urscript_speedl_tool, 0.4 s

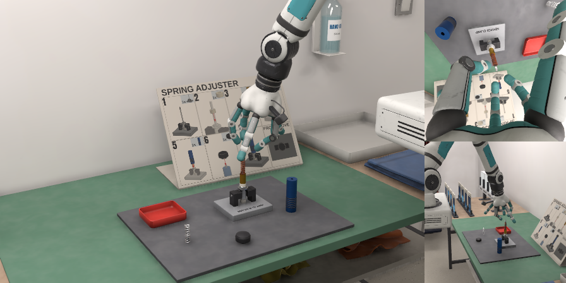R 82 458 1318, -27 95 16, -81 -31 49, 37, tips 0 -26 147, 113 -37 129, 16 22 147, -16 22 147, -109 -35 132. Camera 1417, -1 33 94, 100 2 0

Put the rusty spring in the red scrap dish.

speedl(in_tool([0.002, 0.003, 0.008, 0.05, 0.01, -0.02]), a=5)
rq_move(203)
set_thumb([0.000, 0.010, 0.000])
set_index([0.000, 0.000, 0.000])
set_middle([-0.005, -0.008, 0.000])
set_ring([0.008, -0.010, 0.000])
set_little([-0.001, -0.002, -0.001])
